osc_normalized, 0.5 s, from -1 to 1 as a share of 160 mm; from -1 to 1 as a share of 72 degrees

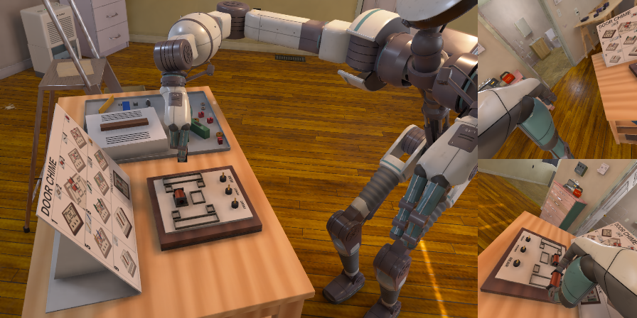R 703 -320 120, 0 1 -100, 59 80 0, 21, tips 21 29 153, 23 86 154, 9 56 78. L 617 291 295, 0 0 -100, -100 -9 0, 119, tips 22 14 152, 30 -130 154, 6 -130 154. Base. Camera 1180 470 732, -54 -62 -57, -78 63 5

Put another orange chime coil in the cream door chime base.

[0.133, 0.581, -0.127, 0.001, -0.004, 0.183, 0.90, 0.000, 0.000, 0.000, 0.000, 0.000, 0.000, 0.000, 0.000, 0.000, 0.000, 0.000, 0.000, 0.000, 0.000, 0.000, -1.00, 0.000, 0.000, 0.000, 0.000, 0.000, 0.000, 0.000, 0.000, 0.000, 0.000, 0.000, 0.000]
